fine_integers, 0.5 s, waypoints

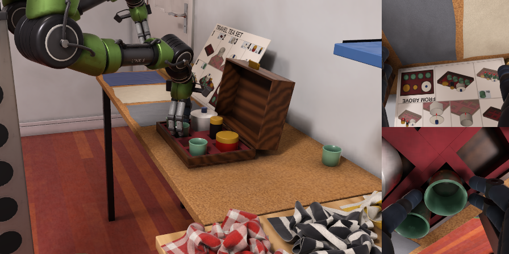R 373 -135 831, 0 0 -100, -80 -60 0, 56, tips 0 -37 145, 12 36 147, -12 36 147. L 470 218 998, 22 -13 -97, 50 87 0, 126, tips 0 75 145, 12 -74 147, -12 -74 147. Base. Camera -286 -1079 1263, 55 75 -35, 81 -58 3
37312,-13516,83080,-28100,14044,-13,5641,0,-3739,14529,1152,3620,14657,-1152,3604,14674,46983,21778,99771,7433,27909,-1002,12610,0,7519,14543,1152,-7409,14653,-1151,-7408,14653,0,0,0

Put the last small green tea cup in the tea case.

37377,-13998,86938,-28068,14112,-32,6638,0,-4239,14529,1152,4120,14657,-1152,4104,14674,46963,21703,99721,7434,27904,-994,12610,0,7519,14542,1151,-7410,14652,-1152,-7410,14652,0,0,0
